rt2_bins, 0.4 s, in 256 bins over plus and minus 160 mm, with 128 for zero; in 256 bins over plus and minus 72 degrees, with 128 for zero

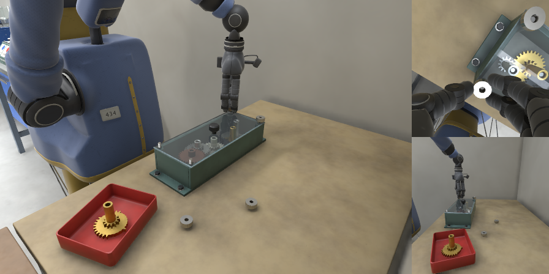R 476 209 925, 0 0 -100, 51 -86 0, 17, tips 0 -20 177, 15 19 178, -15 19 178. Base. Camera 1000 -501 1283, -58 65 -48, 74 67 0

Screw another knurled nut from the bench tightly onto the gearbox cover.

0 129 128 128 127 127 49 252 128 128 128 128 128 128 128 128 128 128 128 128
